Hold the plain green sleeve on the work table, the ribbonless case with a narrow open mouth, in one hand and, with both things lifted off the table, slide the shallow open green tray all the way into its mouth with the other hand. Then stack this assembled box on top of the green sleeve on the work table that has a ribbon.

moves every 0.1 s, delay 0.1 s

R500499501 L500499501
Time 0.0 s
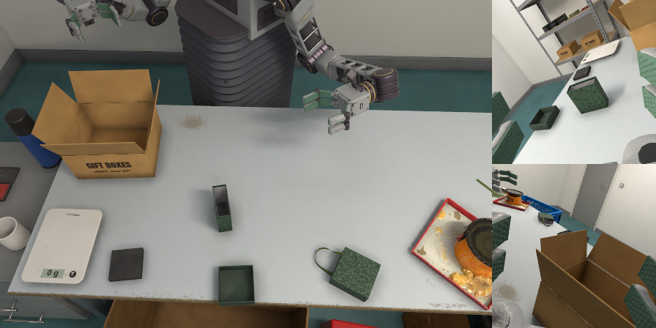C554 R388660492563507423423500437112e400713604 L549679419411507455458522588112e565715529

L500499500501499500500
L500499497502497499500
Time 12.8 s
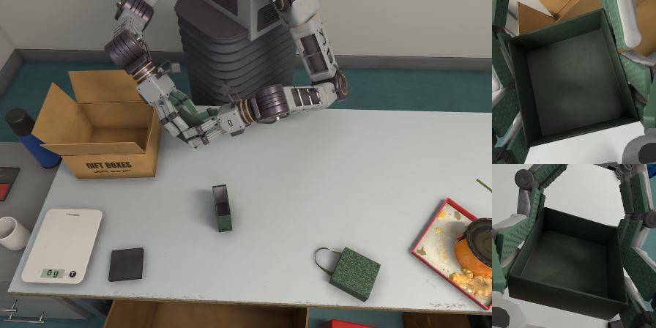C554 R458680414557573462485464408088e406671530 L466686412410543497515538591088e573711482

hold
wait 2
L500499501500500500524
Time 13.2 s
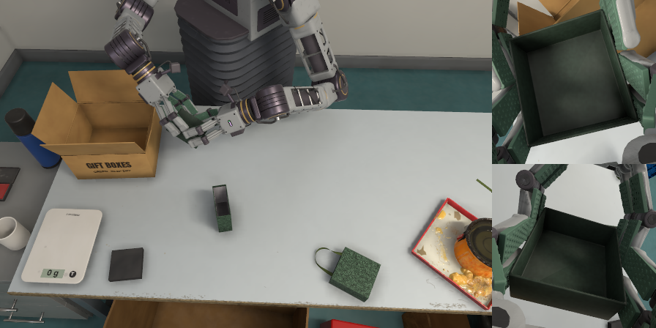C554 R458680414557573462485464408087e406671530 L466686412410543497515538591088e573711482

hold
L500498502
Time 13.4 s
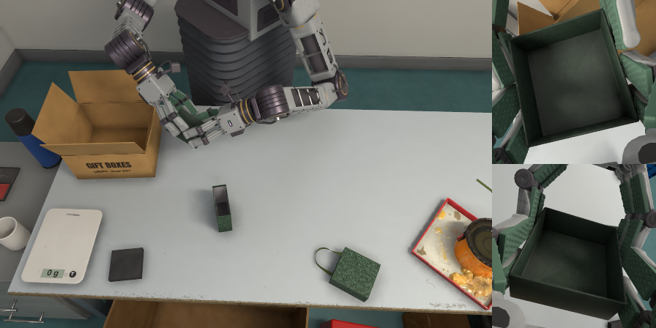C554 R459680414557573462485464408088e406671530 L466686412410543497515538591097e573711482

hold
hold
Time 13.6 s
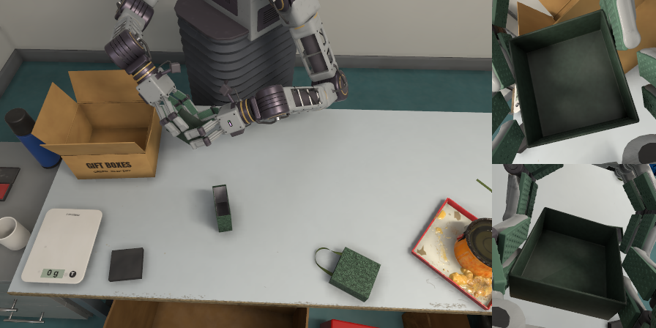C554 R459680414557573462485464408088e406671530 L466686412410543497515538591112e573711482

hold
L502495501
L506489501
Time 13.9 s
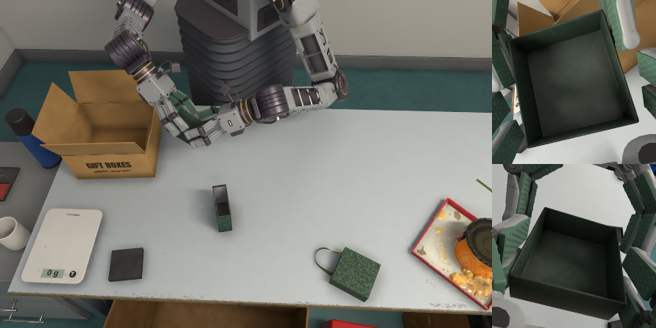C554 R459680414557573462485464408088e406671530 L466686412410543497515538591112e573711482

L513483500
L521478498501499501500
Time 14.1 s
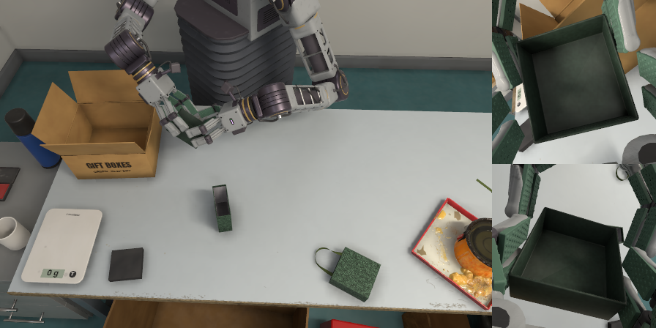C554 R458680414557573462485464408088e406671530 L469682412410543497515538591112e573710481

L527488490504497502500
L529510479506494503500
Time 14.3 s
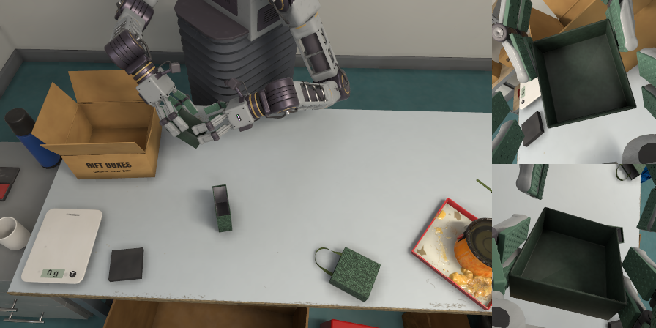C554 R459680414557573462485464408088e406671530 L473679411409542496513537592112e574710481

L528527471507493505500
L526532469507494505500
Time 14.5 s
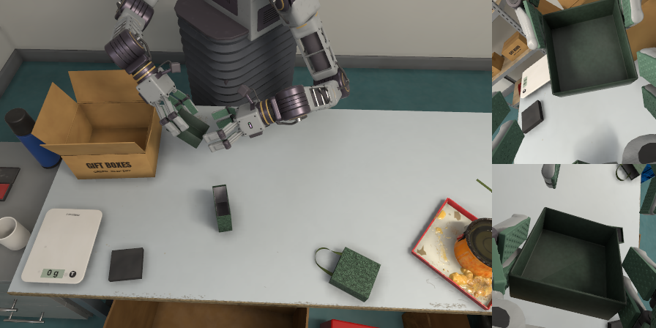C554 R459680415557573462485464408088e406671530 L481685403408539493506531595112e574711485

L524532469507494505500
L523533469507494506500
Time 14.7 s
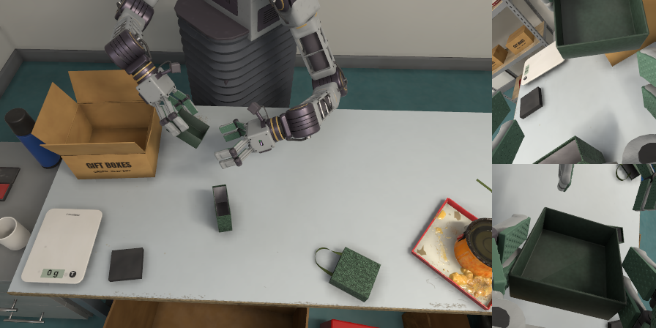C554 R459680414557573462485464408088e406671530 L486693396407535492501526597112e573712487

L522534468508493506500
L521533467510493507500
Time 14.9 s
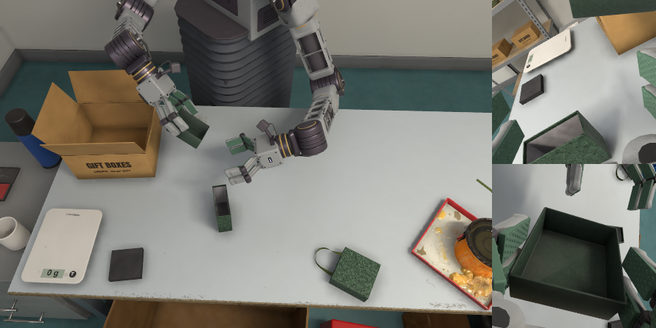C554 R459680414557573462485464408088e406671530 L490699391406532490497521598112e571713487

L518532469510493507500
L513532473510493507500
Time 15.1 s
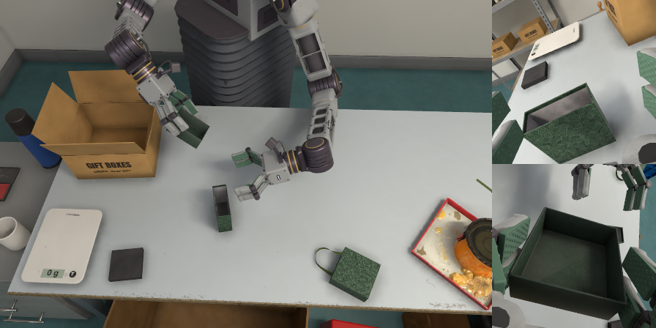C554 R459680414557573462485464408088e406671530 L495708381404527487490511599112e568714486

L506527480509494506500
L500519488506496504500
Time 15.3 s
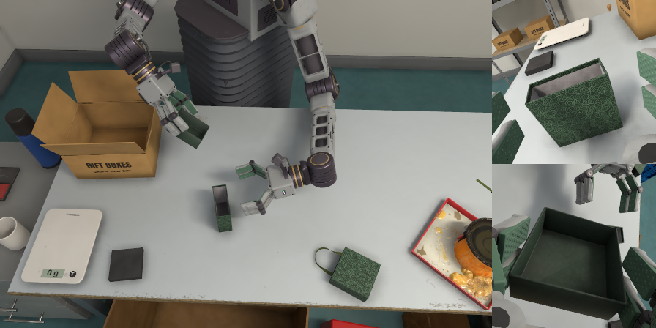C554 R459680414557573462485464408088e406671530 L497715377404523485485503599112e565715484

L498510495503497503500
hold
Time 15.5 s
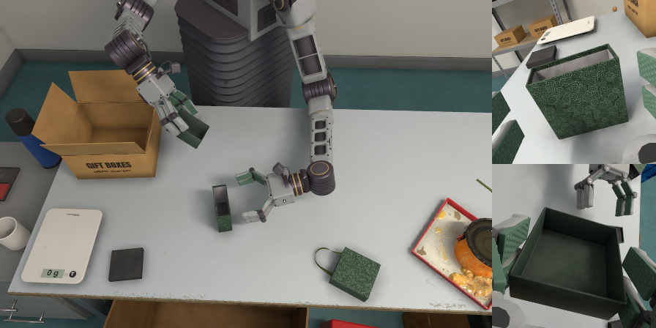C554 R458680414557573462485464408088e406671530 L496718375403520484483500599112e563716484

hold
hold
